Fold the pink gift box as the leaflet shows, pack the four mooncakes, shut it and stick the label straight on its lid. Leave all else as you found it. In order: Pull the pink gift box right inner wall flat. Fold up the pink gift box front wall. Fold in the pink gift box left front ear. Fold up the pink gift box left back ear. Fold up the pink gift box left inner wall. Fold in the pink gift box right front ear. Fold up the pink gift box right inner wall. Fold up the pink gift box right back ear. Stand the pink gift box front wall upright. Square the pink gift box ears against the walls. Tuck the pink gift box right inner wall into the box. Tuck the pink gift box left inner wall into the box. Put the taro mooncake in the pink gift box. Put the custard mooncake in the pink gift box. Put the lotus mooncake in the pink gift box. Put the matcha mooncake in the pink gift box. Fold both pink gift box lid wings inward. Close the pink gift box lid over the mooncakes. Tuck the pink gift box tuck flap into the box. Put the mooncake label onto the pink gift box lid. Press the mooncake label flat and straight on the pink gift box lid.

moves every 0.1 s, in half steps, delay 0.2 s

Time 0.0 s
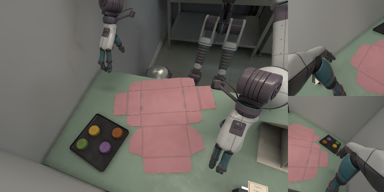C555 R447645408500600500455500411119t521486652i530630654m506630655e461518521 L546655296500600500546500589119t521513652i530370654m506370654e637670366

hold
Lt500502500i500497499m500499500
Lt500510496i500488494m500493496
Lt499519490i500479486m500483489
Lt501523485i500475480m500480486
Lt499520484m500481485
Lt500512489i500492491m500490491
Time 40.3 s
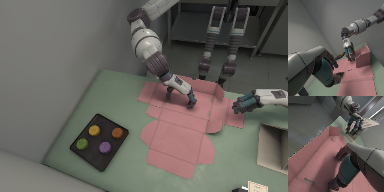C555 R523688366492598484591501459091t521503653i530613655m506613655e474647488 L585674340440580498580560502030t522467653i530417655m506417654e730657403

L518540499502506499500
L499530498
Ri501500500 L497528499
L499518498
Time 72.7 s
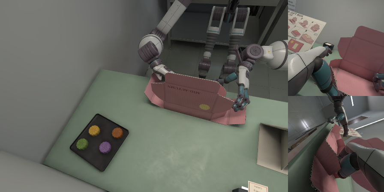C555 R511685372489579440590482460000t523553650i528571654m505570654e499697510 L570679365421555473484525596119t521544630i530340631m506339631e723666405

hold
Rt506517492i501480491m501495498 L496504498
hold
hold
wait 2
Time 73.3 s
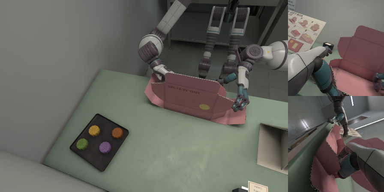C555 R510685372489579440590482459000t523553650i531571654m506570654e499697510 L569680365421555473484524596119t521545630i530340631m506339631e723666405

R499518498 L499502498
R499520498503498501500 L500502496
R499522498 L495508480502502499500
R499524498t501518493i498484494m500493497 L490514464504504500500
L488516461511504498500
R499524498 L488514465516502495500e492478484
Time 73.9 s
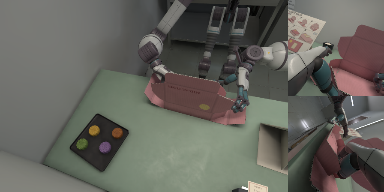C555 R510685372489579440590482460000t523553650i531571654m506570654e499697510 L569680363421555474485524596119t521545630i530340631m506339631e723666405

L489510474520502495500e488470479
L487510482524502493500
L486510488526504494500t501499500
L483508494526508494500t501499501
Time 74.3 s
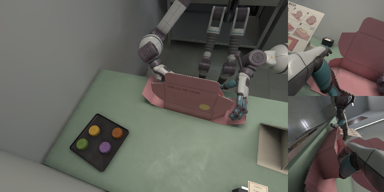C555 R510685372489579440590482460000t521554650i530572654m505570654e499697510 L567683357422559482487513598119t521545629i530340631m506339631e721662402

L477508497524514497500
L473504498519518500500
L480504498510514501500t503500500
Lt503499501
